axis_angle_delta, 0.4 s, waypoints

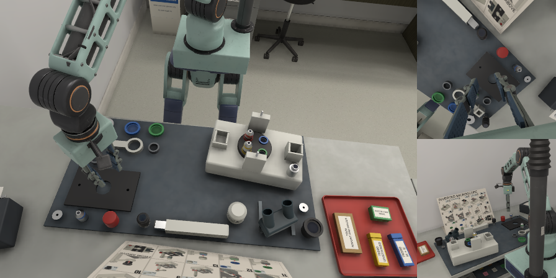R 579 -188 159, 0 0 -100, 86 -52 0, 42. Base. Camera 862 56 767, -56 -1 -83, -9 99 5

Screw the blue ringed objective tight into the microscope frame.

position: 6.6 -6.9 -2.4; rotation: 0.01 -0.01 1.00 27.9
